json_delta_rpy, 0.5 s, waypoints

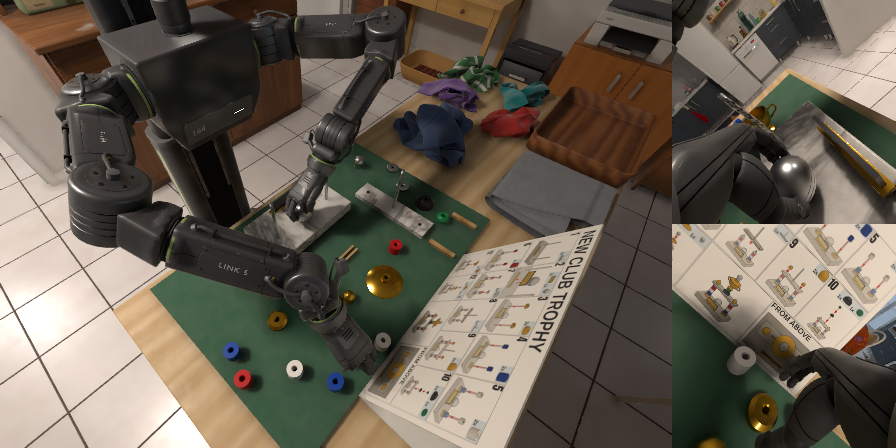R 704 -166 53, 0 0 -100, 100 0 0, 60, tips 12 3 104, 20 76 106, 6 75 105, -8 33 55, -18 33 50. L 404 0 76, 0 0 -100, 0 100 0, 43, tips 14 -11 104, 20 -66 105, 6 -66 105, -8 -36 47, -19 -35 43. Base. Camera 777 -321 657, -39 47 -79, 74 67 3

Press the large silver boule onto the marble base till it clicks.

{"right": {"position": {"x": 0.4, "y": 0.0, "z": -0.5}, "rotation": {"roll": 0.0, "pitch": 0.1, "yaw": 0.0}, "grip": 0.75, "thumb": {"thumb_x": 0.1, "thumb_y": -0.8, "thumb_z": 0.0}, "index": {"index_x": 0.0, "index_y": 0.2, "index_z": 0.0}, "middle": {"middle_x": 0.0, "middle_y": 0.2, "middle_z": 0.0}, "ring": {"ring_x": -0.8, "ring_y": 0.0, "ring_z": 0.0}, "little": {"little_x": -0.2, "little_y": 0.3, "little_z": -0.4}}, "left": {"position": {"x": 0.3, "y": -0.3, "z": -9.5}, "rotation": {"roll": 0.0, "pitch": 0.1, "yaw": -0.1}, "grip": 0.34, "thumb": {"thumb_x": 4.2, "thumb_y": -48.3, "thumb_z": -21.9}, "index": {"index_x": -2.7, "index_y": 26.1, "index_z": -8.2}, "middle": {"middle_x": -1.4, "middle_y": 25.0, "middle_z": -9.9}, "ring": {"ring_x": -0.1, "ring_y": -0.1, "ring_z": -0.2}, "little": {"little_x": 0.2, "little_y": 0.0, "little_z": 0.0}}, "base": {"forward": -0.1, "left": 0.1, "turn_left": 0.0}}
